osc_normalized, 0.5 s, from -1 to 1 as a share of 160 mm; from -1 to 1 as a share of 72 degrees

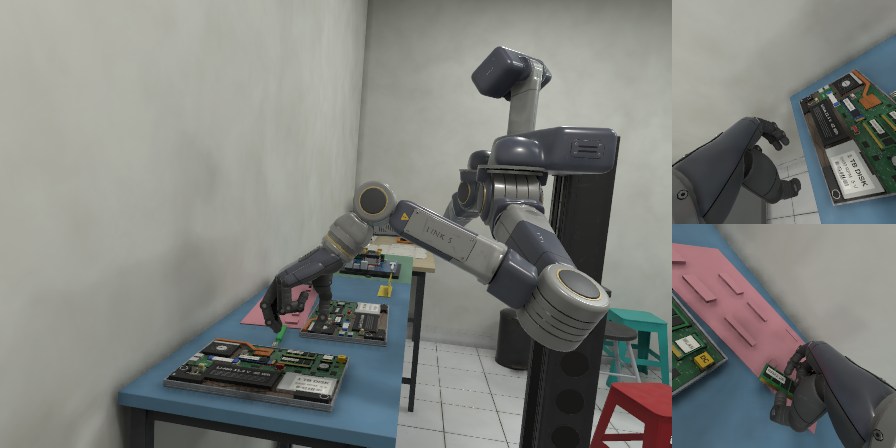R 559 -300 29, 2 -1 -100, 94 33 1, 14, tips 17 26 107, 18 67 108, 7 44 66, -10 40 59, -21 41 53. L 434 426 152, 0 0 -100, -98 -20 0, 52, tips 15 -13 124, 24 -80 125, 7 -80 125, -10 -40 66, -22 -39 60. Base. Camera 259 1136 404, 17 -98 -11, -98 -18 7

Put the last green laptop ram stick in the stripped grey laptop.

[0.001, -0.003, 0.028, 0.000, 0.000, 0.000, 1.00, 0.000, 0.000, 0.000, 0.000, 0.000, 0.000, 0.000, 0.007, -0.003, 0.001, 0.007, -0.006, 0.000, 0.000, 0.000, 0.000, 0.000, 0.000, 0.000, 0.000, 0.000, -0.08, 0.000, 0.000, 0.000, 0.000, 0.000, 0.000, 0.000, 0.000, 0.000, 0.000, 0.000, 0.000, 0.000, 0.000, 0.000, 0.000, 0.000, 0.000]
